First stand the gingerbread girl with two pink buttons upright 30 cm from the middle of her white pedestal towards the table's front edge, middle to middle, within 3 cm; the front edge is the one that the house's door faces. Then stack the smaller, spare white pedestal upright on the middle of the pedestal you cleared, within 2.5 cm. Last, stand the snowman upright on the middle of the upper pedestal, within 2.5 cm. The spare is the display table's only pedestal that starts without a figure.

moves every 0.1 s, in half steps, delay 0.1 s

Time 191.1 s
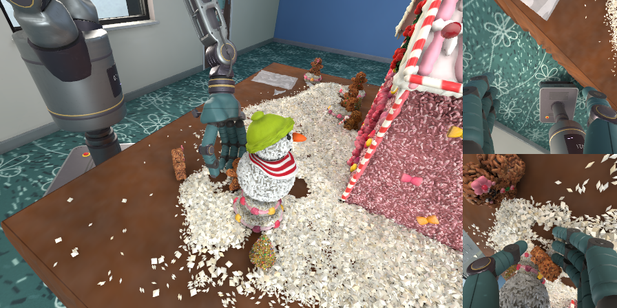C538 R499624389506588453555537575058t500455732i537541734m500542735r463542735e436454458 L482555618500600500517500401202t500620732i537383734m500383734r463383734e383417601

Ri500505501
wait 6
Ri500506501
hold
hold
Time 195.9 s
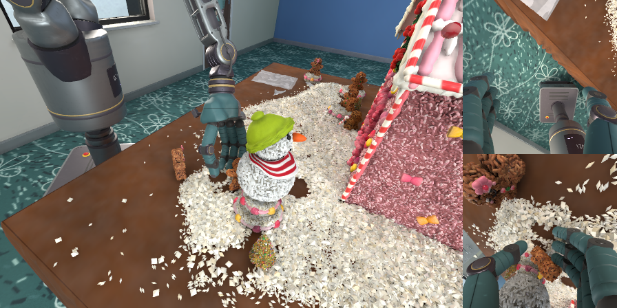C538 R499624389506588453555537575058t500455732i537542735m500542735r463542735e436454458 L482555618500600500516500401202t500620732i537383734m500383734r463383734e383417601

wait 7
Ri500506501
hold
hold
hold
hold
hold
hold
Rr500501500
hold
hold
hold
hold
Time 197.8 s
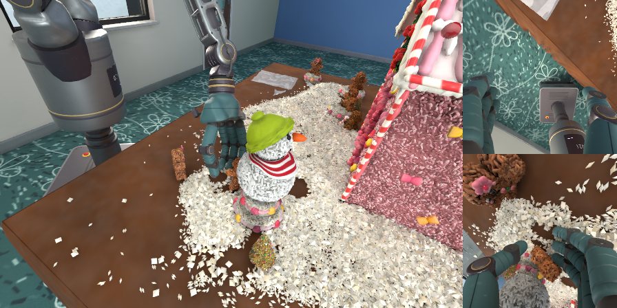C538 R499624389506588453555537575058t500455732i537542734m500542735r463543735e436454458 L482555618500600500516500401202t500620732i537383734m500383734r463383734e383417601

Rr500499500
hold
hold
hold
hold
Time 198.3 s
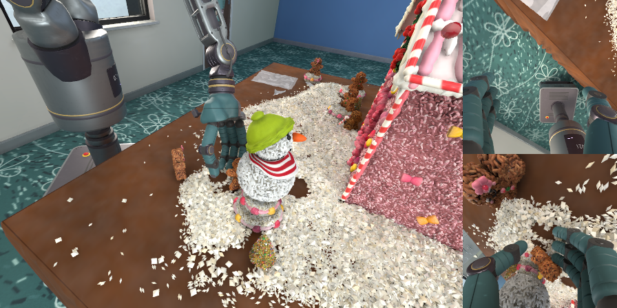C538 R499624389506588453555537575058t500455732i537542734m500542735r463542735e436454458 L482555618500600500517500401202t500620732i537383734m500383734r463383734e383417601

Rr500499500
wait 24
Ri500506502
hold
hold
hold
hold
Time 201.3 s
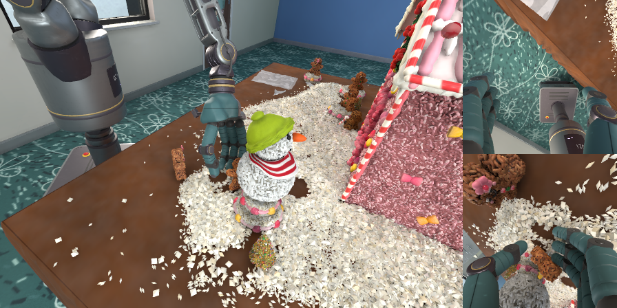C538 R499624389506588453555537575058t500455732i537542735m500542735r463542735e436454458 L482555618500600500517500401202t500620732i537383734m500383734r463383734e383417601

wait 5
Ri500506501
hold
hold
hold
hold
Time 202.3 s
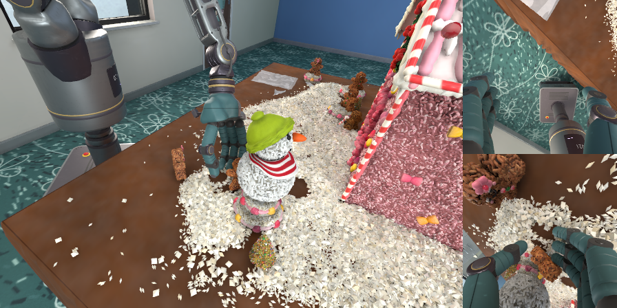C538 R499624389506588453555537575058t500455732i537542735m500542735r463542735e436454458 L482555618500600500517500401202t500620732i537383734m500383734r463383734e383417601

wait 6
Rr500499499
hold
hold
hold
hold
